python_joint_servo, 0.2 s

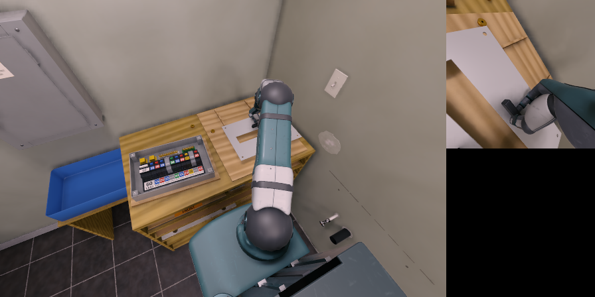R joints 32 62 70 27 -39, 610 -358 92, -33 -24 -91, 94 0 -34, 3, tips 16 34 124, 16 58 125, 7 45 62. Torso joints 748. Base. Head -24 54. Camera 7 142 870, 54 -24 -81, -41 -91 0
arm.servo_j([0.563, 1.090, 1.218, 0.471, -0.677])
arm.gripper.move(0.003)
arm.move_thumb(0.016, 0.034, 0.124)
arm.move_index(0.016, 0.058, 0.125)
arm.move_middle(0.007, 0.045, 0.062)
torso.move(0.748)
base.move(0.000, 0.000, 0.000)
head.move(-0.426, 0.941)

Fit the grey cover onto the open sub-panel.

arm.servo_j([0.565, 1.056, 1.227, 0.501, -0.679])
arm.gripper.move(0.000)
arm.move_thumb(0.018, 0.063, 0.110)
arm.move_index(0.021, 0.031, 0.110)
head.move(-0.425, 0.940)
